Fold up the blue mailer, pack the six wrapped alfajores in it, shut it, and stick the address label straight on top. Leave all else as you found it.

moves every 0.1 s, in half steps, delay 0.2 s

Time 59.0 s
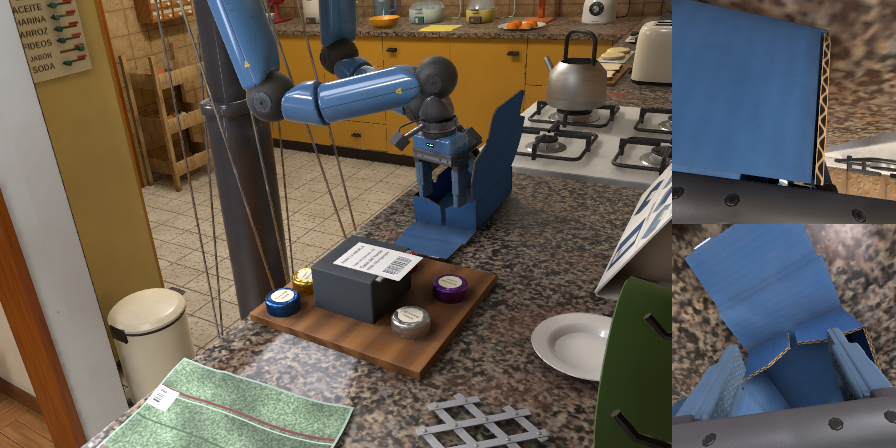C525 R539616517505600501437503578076e460566541 L574627558562568460555500584013e494568646

R487514473502574487500 L510500516
R487516473502574487500
R488520471502576487500 L498506499
R490522475504572488500 L500512500
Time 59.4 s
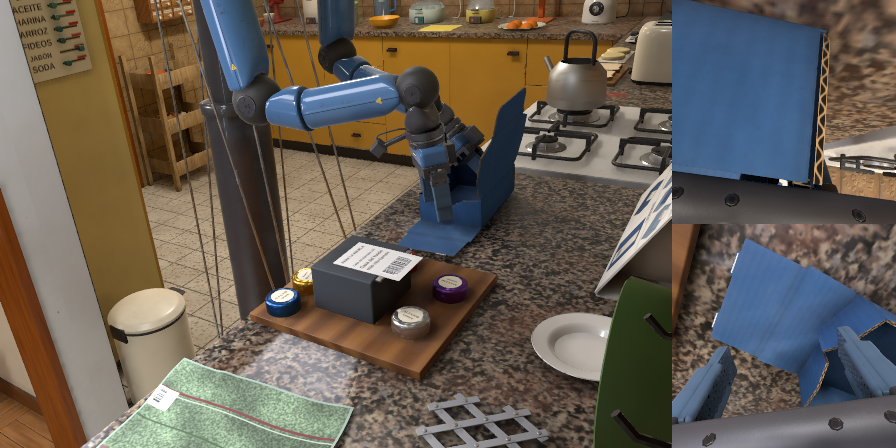C525 R536619510516599498497503600093e453567542 L577627561563567461553500585013e493567646

R493532483503556490500 L501514498
R496538491501538494500 L500518500
R500526496499520497500
R501510498 L501516503
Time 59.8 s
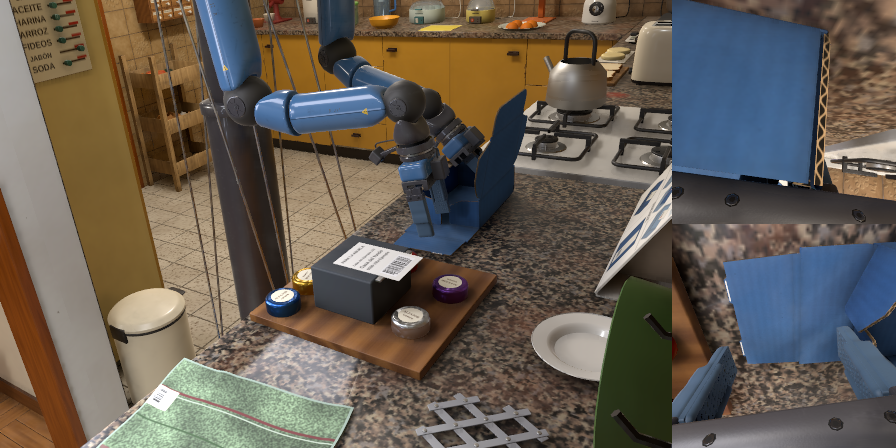C525 R534624505521597490547499588092e449568544 L576628561561568459555500583014e493567646

hold
hold
hold
hold
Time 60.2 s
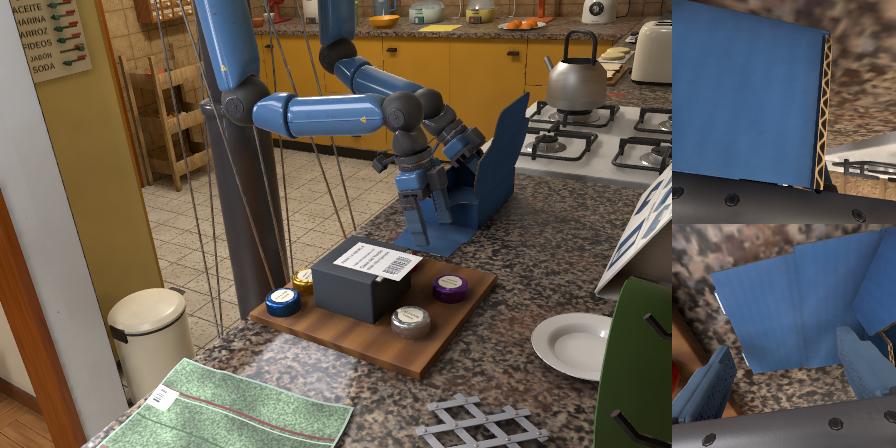C525 R533628505521597488554498584092e448568544 L576628561560569460556500583014e494568646

R501500498
R498500499
hold
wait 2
R501514498500504500500
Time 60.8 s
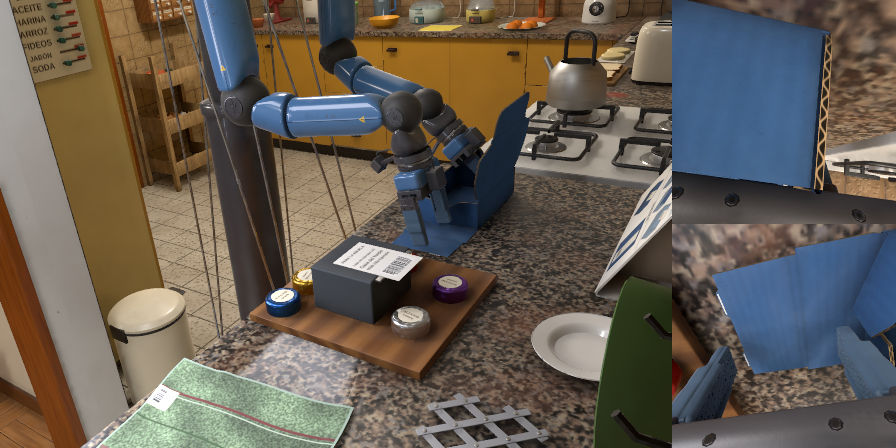C525 R533628505521597488554498584092e448568544 L576628561560569459556500583014e494568646

R500526496500506500496
R499528497
R501522498
hold
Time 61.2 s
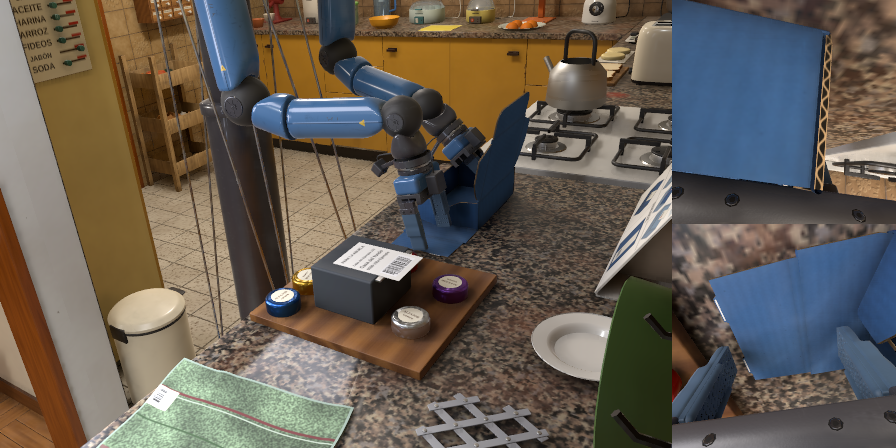C525 R533630505521597488556498583092e448568544 L576628561560569459556500583014e494568646

R501510498
R499510497499500502496
hold
R498510495499500502496
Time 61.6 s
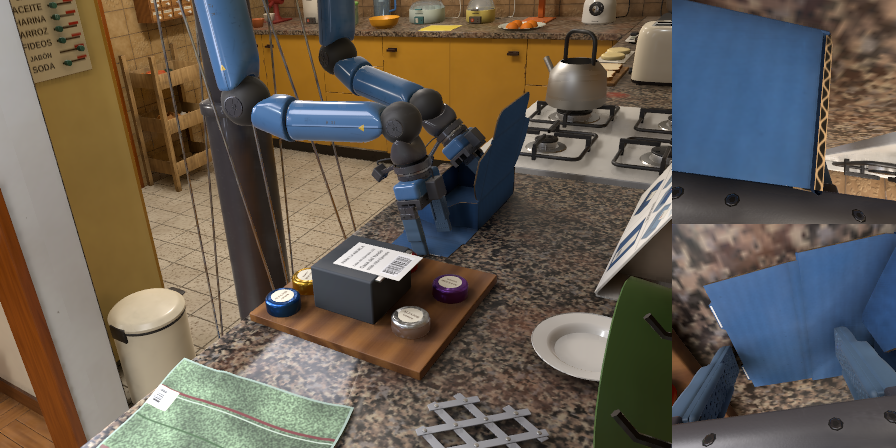C525 R533632505522597488556497583088e448568544 L576628561560569459556500583014e494568645

hold
R499510497
R501512498499500502496
R501518498499500502500
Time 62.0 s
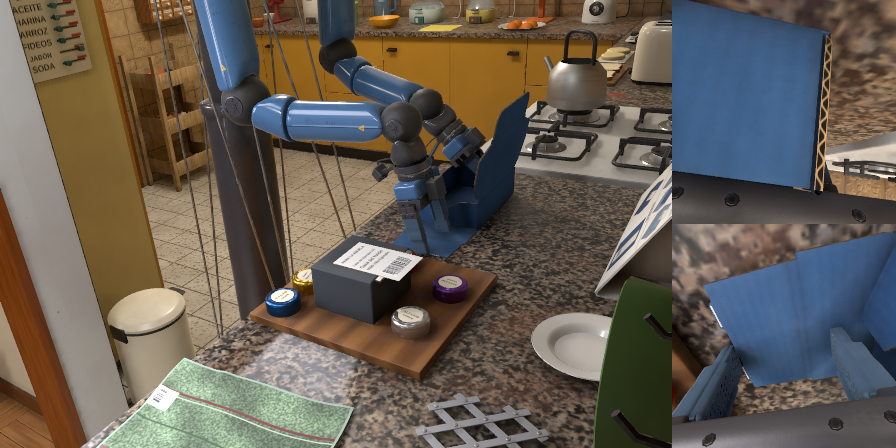C525 R533632504522597489556497582081e448568544 L576628561560569459556500583013e494568646

R501522498496500503496
R503518499486500511500
R503512499472500520500
R503508499465500525500
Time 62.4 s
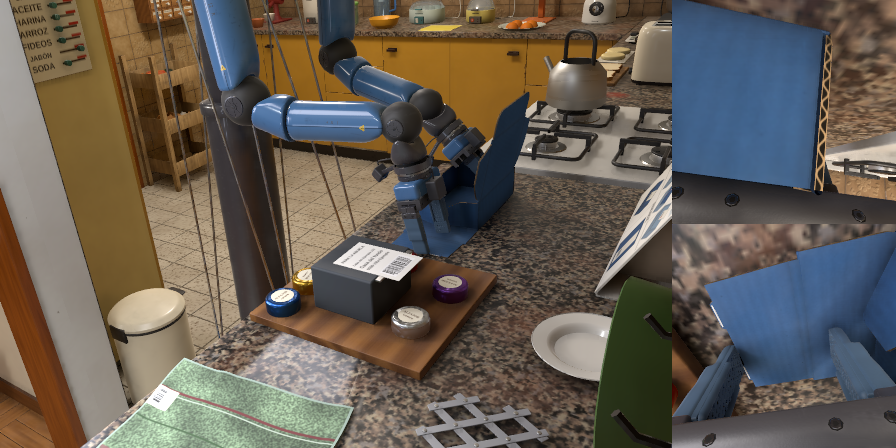C525 R533632504522597489557497582079e448568544 L576628561560569459556500583013e494568645

R503506499462500526506
R504508502462500526500
R504508502462500526506
R504508504464500527506
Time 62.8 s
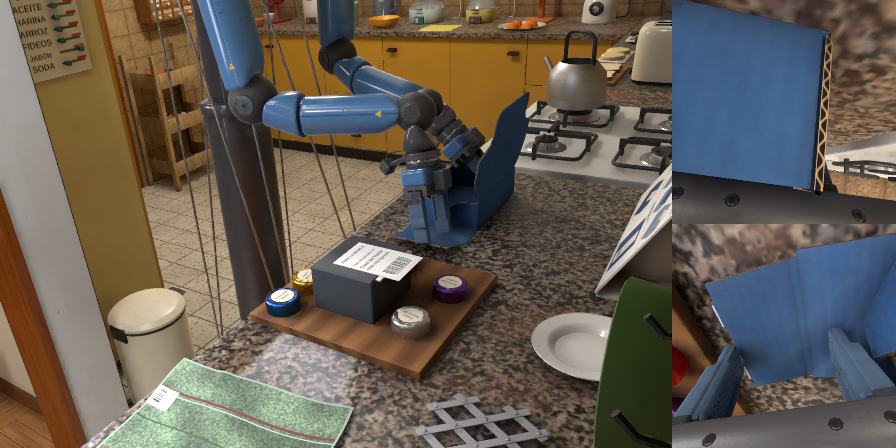C525 R533629505507594468555523580078e453567544 L576628561561569459556500583013e494568645

R506508505464500527506
R507508508465498525506
R507506508471498521510
R504500504485498512509
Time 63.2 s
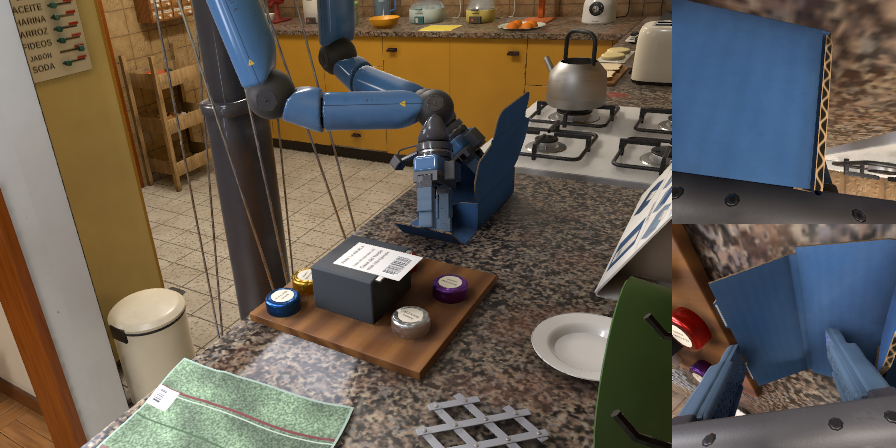C525 R534627506493584446550550571074e462566546 L576628561561569459556500583013e494568645

R502494501496498504500
R500494500499500502500
hold
hold
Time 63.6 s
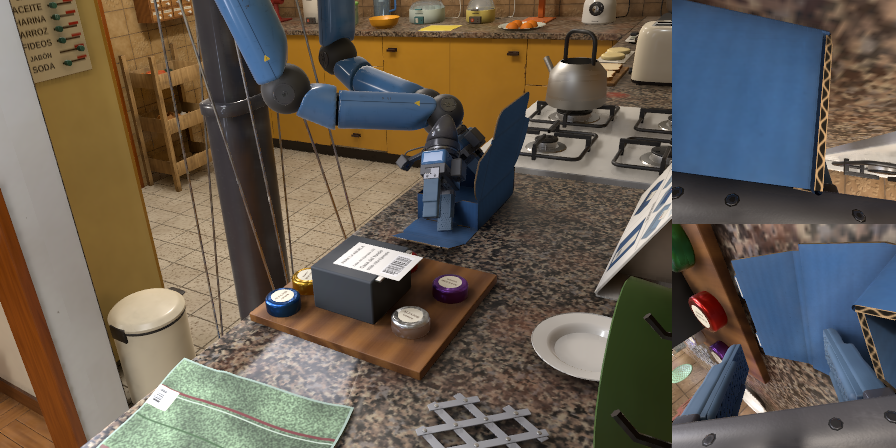C525 R535624508483572432542567561070e467564548 L576628561561568460556500583013e494568646

hold
hold
R498508490527500478460
R494510477553500457460
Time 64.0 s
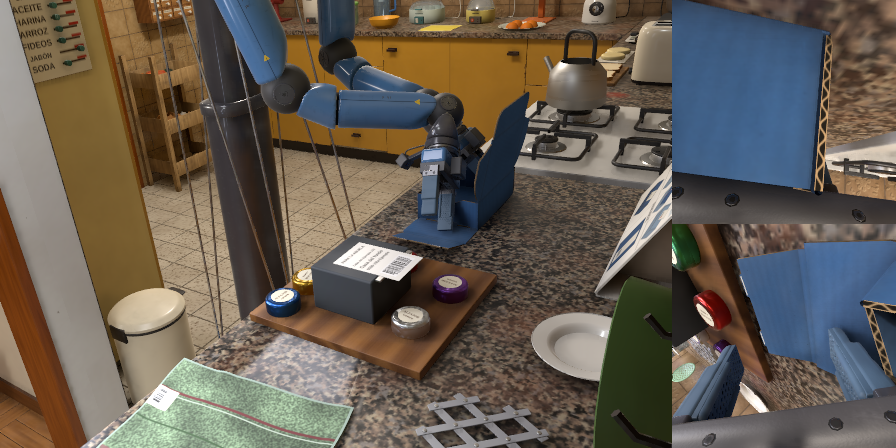C525 R535624508483571432542568560079e468564548 L576628561561568460556500583013e494568646

R489504470561498450465
R490500470559498449500
R492498471559500449500
R494494472559500449500
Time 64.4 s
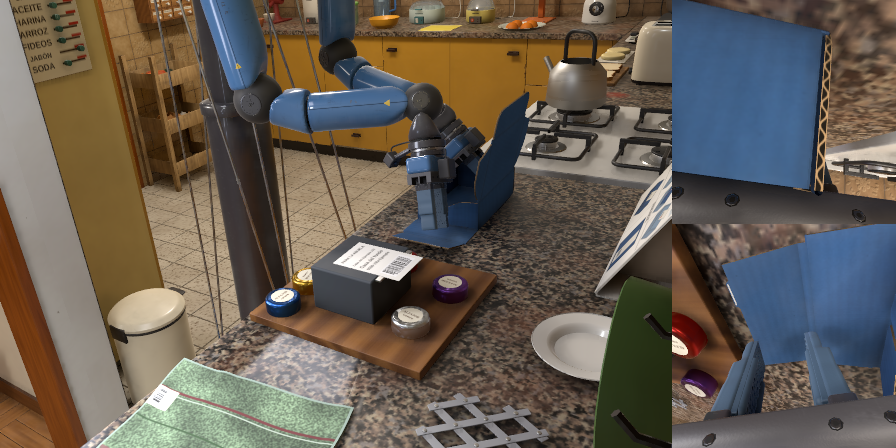C525 R534625504503591458554534577039e454567545 L576628561561568459555500583013e494568646

R493492474559500449500
R494494477556500452500
R502514487537500467500
R509536500517500484500
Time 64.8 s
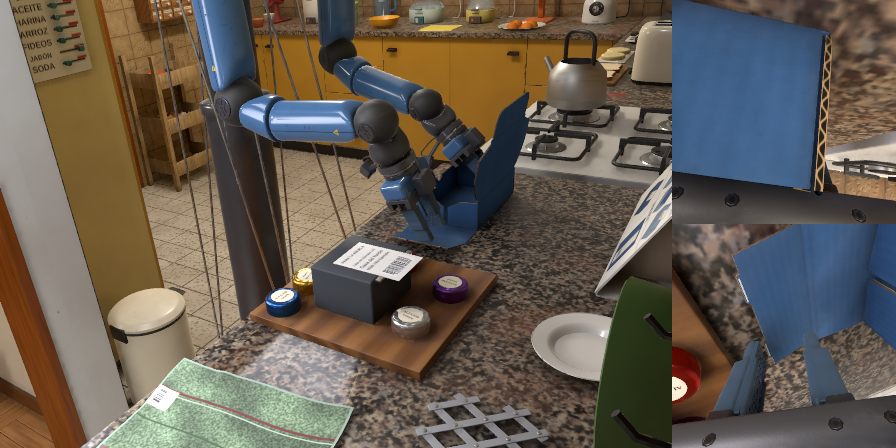C525 R531623497544590505555469578030e444568545 L576628561561568459556500583013e494568646

R512526511
R512498515
R513482518
R515480523502500501500
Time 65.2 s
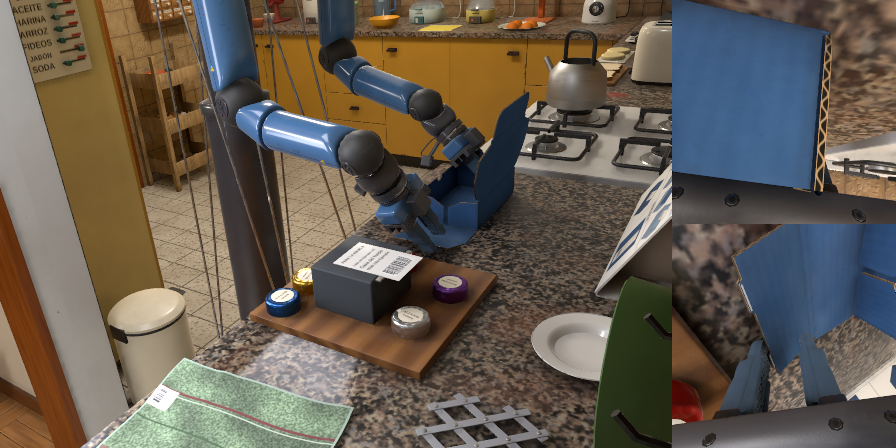C525 R532628497554583517550453573030e445568543 L576628561561568459556500583013e494568646

R520476528
R525470531
R526456533
R528444537
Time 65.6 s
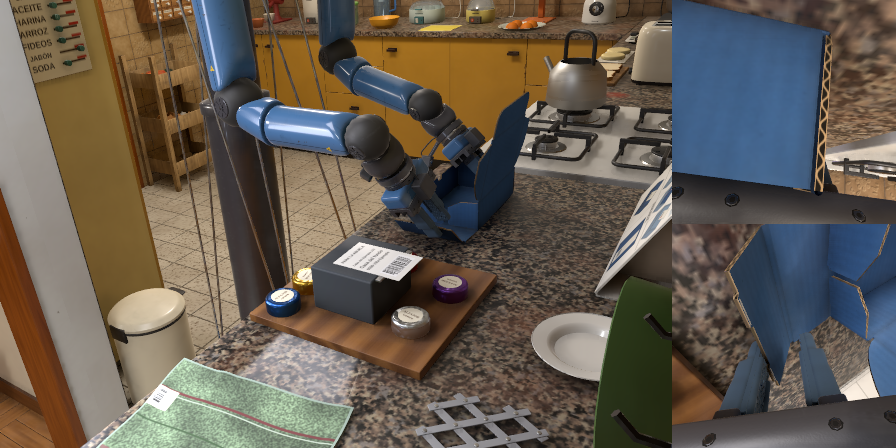C525 R536622502553583516551453572030e444568544 L576628561561568460555500583013e494568646

R534446544
R539456551
R544470558
R540482554
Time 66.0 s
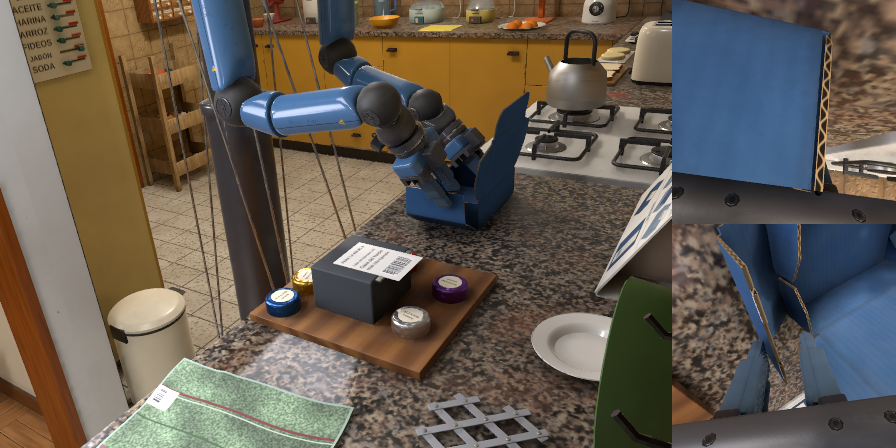C525 R542611511553583516551453573030e444568545 L576628561561568460555500583013e494568646

R509484509506500496500
R473484457511500492500
R449490423514500489500
R440498411514500489500
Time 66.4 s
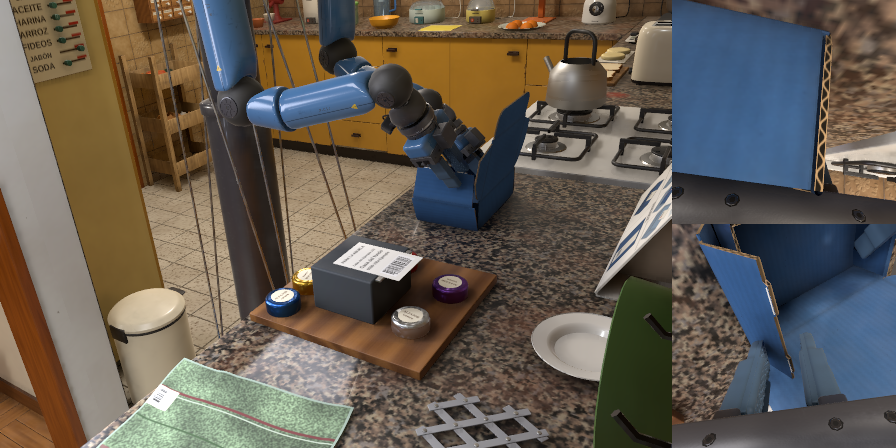C525 R546606517554582519550451571030e446568545 L576628561561568459555500583013e494568646

R438518406513500491500
R441542409511500492503
R458570436506500496500
R482586473
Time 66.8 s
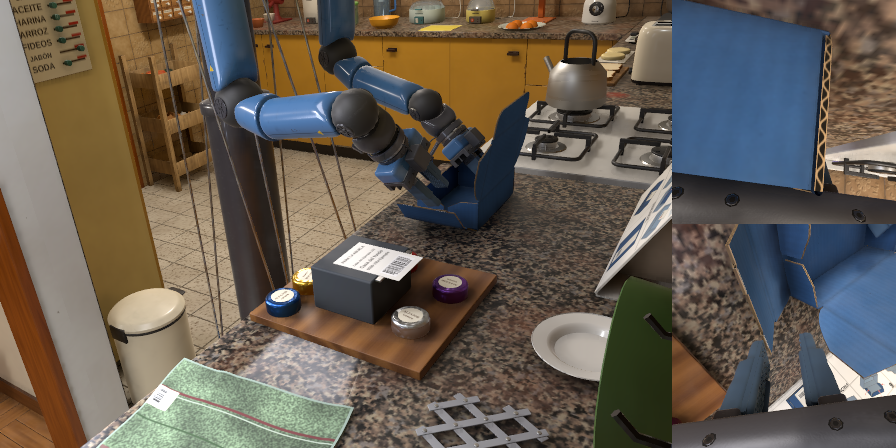C525 R535606500560576526546441566030e445568543 L576628561561568460556500583013e494568646

R510576512
R529554540
R537522555500500500500
R540498558504500497510
